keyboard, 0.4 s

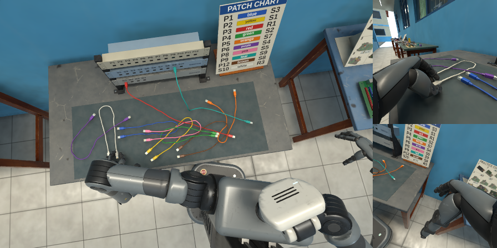R 678 973 100, -30 95 -3, -6 2 100, 96, tips 17 -13 122, 29 106 123, 6 107 125, -18 107 121. L -369 1177 93, -14 72 68, 95 30 -11, 15, tips 19 -32 123, 25 -62 125, 6 -64 125, -13 -40 66. Base. Camera 1196, 0 98 21, 100 0 0

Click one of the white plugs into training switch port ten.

L> a1 x15 thumb 0 -5 0 index -1 7 0 middle 0 7 0
